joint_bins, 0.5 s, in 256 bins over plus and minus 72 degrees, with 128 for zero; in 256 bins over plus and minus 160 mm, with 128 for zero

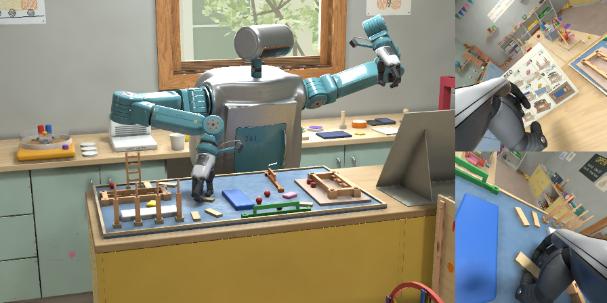R joints 120 66 -115 129 53 -91 112, 492 -348 7, 0 0 -100, 68 -73 0, 18, tips 17 24 107, 17 70 107, 6 44 74. L joints 151 72 -90 116 97 -97 45, 447 327 288, 0 0 -100, -100 0 0, 17, tips 17 -24 106, 17 -70 107, 6 -44 75. Torso joints 177. Base. Camera 2159 -974 591, -89 38 -24, 39 92 -1

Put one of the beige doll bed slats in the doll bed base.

127 128 128 128 127 128 128 22 128 131 128 128 121 128 128 128 128 128 128 128 128 128 128 128 47 128 128 128 128 128 128 128 128 128 128 128 128 128
